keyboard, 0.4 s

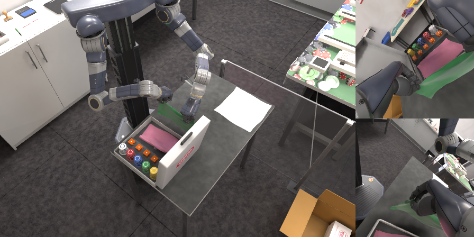R -102 1134 968, 0 100 0, 65 0 76, 0, tips 16 44 122, 24 57 125, 6 55 124, -10 43 56, -22 42 51. L 35 1121 835, 10 99 -9, 65 0 76, 0, tips 15 -39 125, 24 -50 126, 7 -50 126, -10 -43 56, -22 -42 51. Base. Camera 1284, -2 80 60, 100 2 0

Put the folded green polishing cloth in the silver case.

R> a13 f13 s24 L> a14 f14 s25
